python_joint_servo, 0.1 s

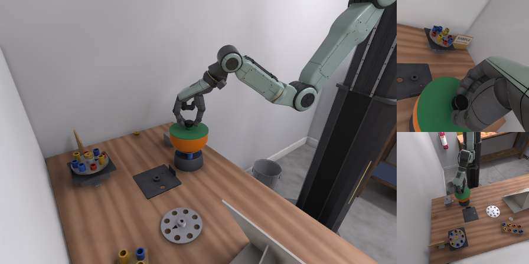R joints 4 23 99 -16 -87 22, 698 -82 1052, 0 0 -100, 86 -51 0, 30, tips 19 32 149, 31 81 150, 8 80 150, -14 48 80. Torso joints 783. Base. Camera 922 596 1401, -31 -82 -48, -94 34 3
arm.servo_j([0.070, 0.396, 1.722, -0.276, -1.524, 0.390])
arm.gripper.move(0.030)
arm.move_thumb(0.019, 0.032, 0.149)
arm.move_index(0.031, 0.081, 0.150)
arm.move_middle(0.008, 0.080, 0.150)
arm.move_ring(-0.014, 0.048, 0.080)
torso.move(0.783)
base.move(0.000, 0.000, 0.000)

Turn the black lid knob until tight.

arm.servo_j([0.065, 0.398, 1.719, -0.289, -1.529, 0.409])
arm.gripper.move(0.013)
arm.move_thumb(0.019, 0.035, 0.149)
arm.move_middle(0.008, 0.077, 0.149)
arm.move_ring(-0.014, 0.048, 0.079)
